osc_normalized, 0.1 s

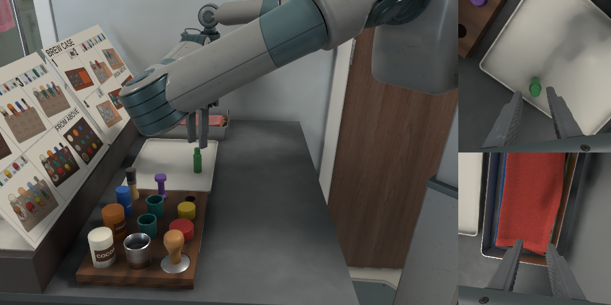R 733 103 143, 0 0 -100, 75 -66 0, 39. L 485 336 105, 0 0 -100, 100 6 0, 39. Base. Camera -319 894 571, 68 -57 -46, -64 -77 1

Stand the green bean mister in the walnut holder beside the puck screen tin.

[0.000, 0.000, 0.000, 0.000, 0.000, 0.000, 0.40, 0.001, 0.002, -0.006, -0.001, 0.004, 0.001, 0.38, 0.000, 0.000, 0.000]
